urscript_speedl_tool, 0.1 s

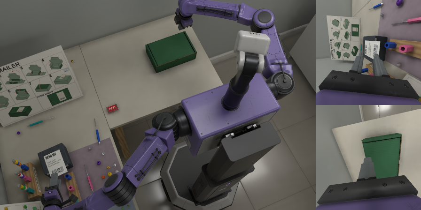R 124 1347 1033, -7 98 16, 39 18 -90, 0. L -430 1384 264, -17 48 86, 9 88 -48, 30. Base. Camera 2321, 0 91 40, 100 0 0

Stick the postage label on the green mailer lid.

speedl(in_tool([0.000, 0.000, 0.000, 0.00, 0.00, 0.00]), a=5) # right
rq_move(254) # right
speedl(in_tool([0.000, 0.099, 0.075, 0.13, -0.01, 0.01]), a=5) # left
rq_move(182) # left
set_base([0.000, 0.000, 0.00])
